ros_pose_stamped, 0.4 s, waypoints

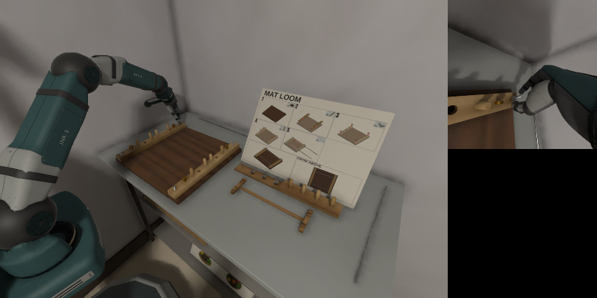R 659 373 73, 19 -21 -96, 59 80 -6, 11, tips 15 29 124, 15 67 125, 6 44 74. Base. Camera 194 -486 526, 55 61 -57, 73 -69 -4
pose: {position: {x: 0.6585, y: 0.3728, z: 0.0731}, orientation: {x: 0.305, y: 0.942, z: -0.070, w: 0.124}}
gripper: {position: 0.0112}
thumb: {thumb_x: 0.0153, thumb_y: 0.0293, thumb_z: 0.1241}
index: {index_x: 0.0150, index_y: 0.0674, index_z: 0.1253}
middle: {middle_x: 0.0058, middle_y: 0.0436, middle_z: 0.0738}
base: {forward: 0.0000, left: 0.0000, turn_left: 0.000}

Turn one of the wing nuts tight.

pose: {position: {x: 0.6601, y: 0.3724, z: 0.0747}, orientation: {x: 0.207, y: 0.956, z: -0.104, w: 0.179}}
gripper: {position: 0.0000}
thumb: {thumb_x: 0.0178, thumb_y: 0.0548, thumb_z: 0.1147}
index: {index_x: 0.0192, index_y: 0.0394, index_z: 0.1150}
middle: {middle_x: 0.0058, middle_y: 0.0435, middle_z: 0.0704}
base: {forward: -0.0001, left: 0.0000, turn_left: 0.000}
